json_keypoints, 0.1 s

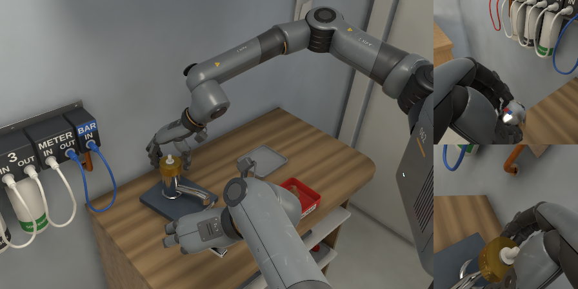R 666 -158 128, -1 1 -100, 100 -4 -1, 63, tips 17 5 123, 27 83 125, 6 87 124, -16 88 121. L 560 104 191, 30 -50 -81, -85 -53 1, 32, tips 17 -22 123, 26 -71 125, 6 -69 124, -14 -43 57. Base. Camera 434 596 796, 12 -78 -61, -99 -16 2
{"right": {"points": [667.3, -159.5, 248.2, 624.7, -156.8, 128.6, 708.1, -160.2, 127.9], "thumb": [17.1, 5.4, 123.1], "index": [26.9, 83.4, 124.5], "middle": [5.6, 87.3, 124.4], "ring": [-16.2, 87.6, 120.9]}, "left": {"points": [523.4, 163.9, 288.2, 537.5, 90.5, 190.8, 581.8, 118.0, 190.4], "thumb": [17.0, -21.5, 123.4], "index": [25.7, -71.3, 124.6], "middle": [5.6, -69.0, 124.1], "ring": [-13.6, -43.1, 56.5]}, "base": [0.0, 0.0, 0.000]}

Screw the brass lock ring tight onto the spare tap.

{"right": {"points": [666.1, -156.9, 249.0, 624.1, -154.6, 129.1, 708.2, -155.9, 129.0], "thumb": [17.2, 5.6, 123.1], "index": [26.9, 85.4, 124.5], "middle": [5.6, 86.8, 124.7], "ring": [-16.6, 87.3, 120.6]}, "left": {"points": [522.5, 162.7, 289.0, 543.0, 93.3, 191.5, 574.5, 112.8, 191.3], "thumb": [24.2, -66.6, 103.4], "index": [23.8, -44.7, 114.7], "middle": [5.6, -47.3, 113.4], "ring": [-13.5, -43.2, 56.5]}, "base": [0.1, 0.0, 0.001]}
